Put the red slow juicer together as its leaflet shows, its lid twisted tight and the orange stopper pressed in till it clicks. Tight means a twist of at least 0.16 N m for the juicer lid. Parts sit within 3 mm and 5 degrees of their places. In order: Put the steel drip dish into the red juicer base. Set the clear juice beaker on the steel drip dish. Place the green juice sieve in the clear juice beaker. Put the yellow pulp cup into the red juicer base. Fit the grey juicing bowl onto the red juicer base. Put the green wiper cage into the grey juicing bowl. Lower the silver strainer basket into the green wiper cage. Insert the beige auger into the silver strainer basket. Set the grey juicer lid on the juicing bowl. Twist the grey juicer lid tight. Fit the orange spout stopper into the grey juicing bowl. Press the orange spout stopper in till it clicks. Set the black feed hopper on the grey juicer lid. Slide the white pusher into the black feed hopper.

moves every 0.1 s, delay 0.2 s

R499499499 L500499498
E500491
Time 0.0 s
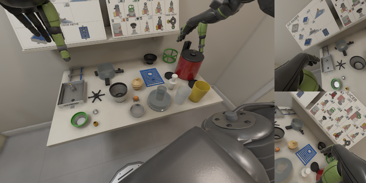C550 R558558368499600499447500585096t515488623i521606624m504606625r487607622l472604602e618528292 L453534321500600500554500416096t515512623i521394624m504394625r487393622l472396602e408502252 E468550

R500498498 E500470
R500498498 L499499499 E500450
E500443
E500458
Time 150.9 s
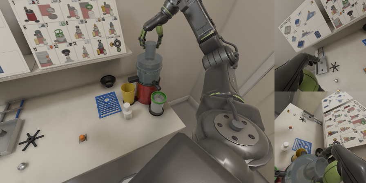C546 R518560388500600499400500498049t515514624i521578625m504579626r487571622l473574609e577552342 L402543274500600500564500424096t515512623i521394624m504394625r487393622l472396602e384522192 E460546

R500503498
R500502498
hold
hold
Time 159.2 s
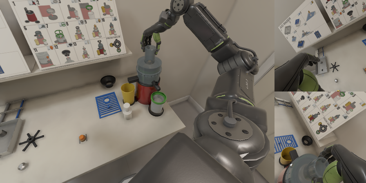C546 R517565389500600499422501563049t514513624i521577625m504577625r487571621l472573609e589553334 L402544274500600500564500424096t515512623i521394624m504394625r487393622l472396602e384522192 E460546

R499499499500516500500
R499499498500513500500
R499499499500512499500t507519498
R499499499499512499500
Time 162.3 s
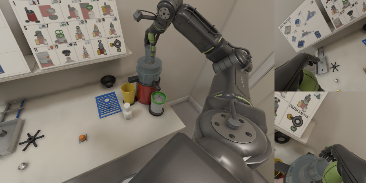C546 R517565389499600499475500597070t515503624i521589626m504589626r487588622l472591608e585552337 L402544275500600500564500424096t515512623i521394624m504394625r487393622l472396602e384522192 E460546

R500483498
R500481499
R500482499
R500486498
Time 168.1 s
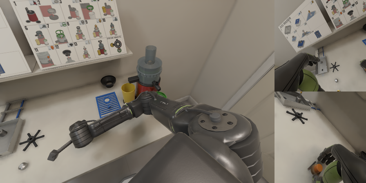C546 R430645310496600504428494569040t515519624i521574625m504574625r487575622l473577609e517597331 L403544275500600500564500424096t515512623i521394624m504394625r487393622l472396602e385522193 E460546

Rt502518500i501492501m500490500r501517501l502508499
Rt504529495i501483496m501484494r500517500l501515497
Rt504529492i500483495m501484493r500517499l499515496
R501499501t505534486i499484494m501485492r499517497l497514496
Rt504535484i499484494m500485492r499514498l496514495
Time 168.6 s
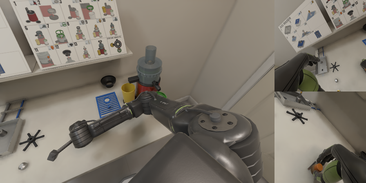C546 R430644310496600504428494569023t516529624i521568626m504567625r488587622l474583609e517597331 L403544275500600500564500424096t515512623i521394624m504394625r487393622l472396602e385522193 E460546

Rr500510498l496513493
Rt502534484r500507499l496513492
Rt500533484r500506499l497510493
Rt499531485i497486494m502488493r500505499l497510492
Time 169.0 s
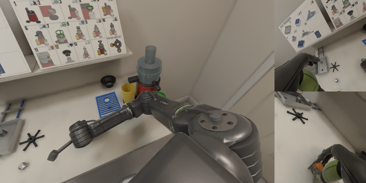C546 R430644309496600504428495569011t520534624i523561624m503560622r487607620l470604602e517597331 L402544275500600500564500424096t515512623i521394624m504394625r487393622l472396602e385522193 E460546

Rt498531485r500504499
hold
hold
R500497502e498496503
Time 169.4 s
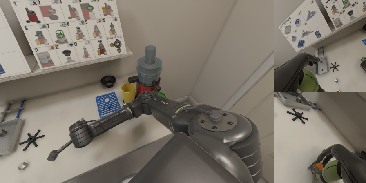C546 R430644309496600504428495569010t521535624i523561624m502560621r487614619l466617593e517597331 L402544275500600500564500424096t515512623i521394624m504394625r487393622l472396602e385522193 E460546

R500493502
R500487502
R500483502
R501481501
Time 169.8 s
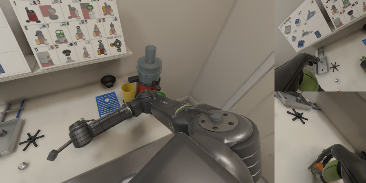C546 R430643309496600504428495569010t521535624i523561624m502560621r487615618l465618591e516595332 L402544275500600500564500424096t515512623i521394624m504394625r487393622l472396602e385522193 E460546

R502483499
R502489499
hold
hold
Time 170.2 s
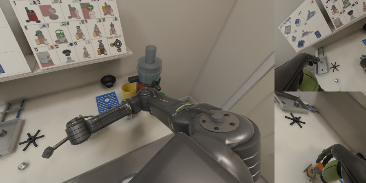C546 R430636310496600504428494570010t521536624i523562624m502560622r487615618l465618591e516593333 L403544275500600500564500424096t515512623i521394624m504394625r487393622l472396602e385522193 E460546

hold
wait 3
R501500499
hold
R501499500
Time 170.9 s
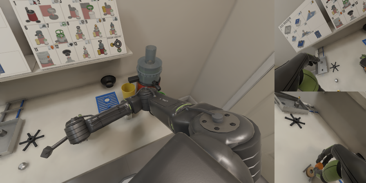C546 R430635310496600504428494569010t521536624i523562624m502560622r487615618l465618591e515593333 L403544274500600500564500424096t515512623i521394624m504394625r487393622l472396602e385522193 E460546

hold
R503498501
R510495504500497500500
R519490508500493500500
R528485513500489501500e535485520
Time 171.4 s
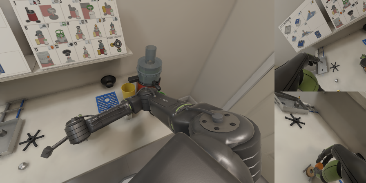C546 R431635310496600504428494569010t521536624i523562624m502560622r487615618l465618591e516593333 L403544275500600500564500424096t515512623i521394624m504394625r487393622l472396602e385522193 E460546

R536481516499485501500e547479522
R542479517499483500500e556475520
R544477519499482500500e562471516
R544476519499482500500e564468510
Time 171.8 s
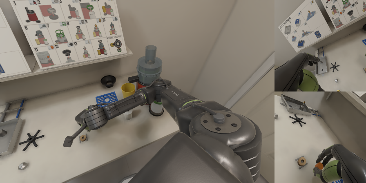C546 R444629316494600502416494554010t521536624i523562624m502560622r487615618l465618591e530587341 L403544275500600500564500424096t515512623i521394624m504394625r487393622l472396602e385522193 E460546

R545476519499482500500e565465503
R545477519499482500500
R545477519498482500500
R545477520498481499500
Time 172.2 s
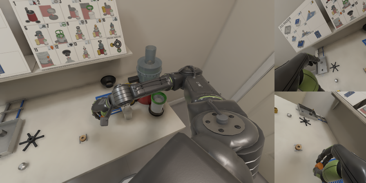C546 R463619325493600500405494530010t521536624i523562624m502560622r487615618l466618591e558573345 L402544274500600500564500424096t515512623i521394624m504394625r487393622l472396602e385522192 E460546

R543477520499482499500
R543476520499482500500
R543477520498482500500
R544477521498481500500
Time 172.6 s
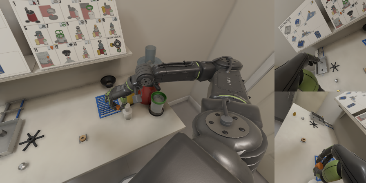C546 R482609334494600497400494503010t521536624i523562624m502560622r487615618l466618591e583560338 L402544275500600500564500424096t515512623i521394624m504394625r487393622l472396602e385522192 E460546

R543477520498481499500
R542477520498481499500
R541479521498481500500
R540481523499481500500
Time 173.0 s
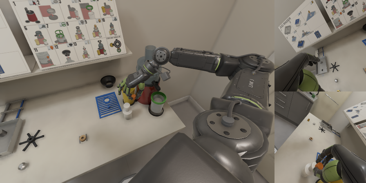C546 R501598343495600494403493476010t521536624i523562624m502560622r487615618l466618591e595553329 L402544275500600500564500424096t515512623i521394624m504394625r487393622l472396602e384522193 E460546

R539483524499481499500
R535486526499482498500
R532489527499482498500
R525493525498484499500
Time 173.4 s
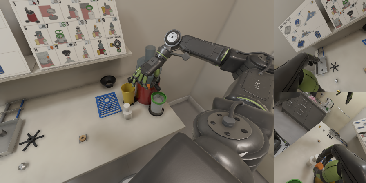C546 R518591354496600491414492450010t521536624i523562624m502560622r487615618l466618591e598551327 L402544275500600500564500424096t515512623i521394624m504394625r487393622l472396602e384522193 E460546

R519497522499487499500
R513499516500490499500
R508499510499493499500
R504499504
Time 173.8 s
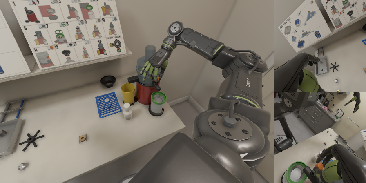C546 R528589364498599489426491433010t521536624i523562624m502560622r487615618l466618591e592553332 L402544275500600500564500424096t515512623i521394624m504394625r487393622l472396602e384522192 E460546

R501499500500499499500
hold
hold
hold
